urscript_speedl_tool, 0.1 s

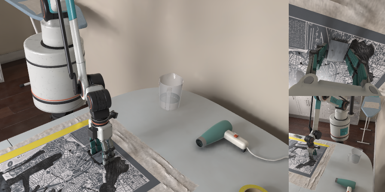R -136 897 963, 1 100 0, 68 -1 -73, 70. Camera 917, 2 54 84, 100 -3 0

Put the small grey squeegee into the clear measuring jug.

speedl(in_tool([0.000, 0.005, 0.000, 0.00, 0.00, 0.00]), a=5)
rq_move(151)
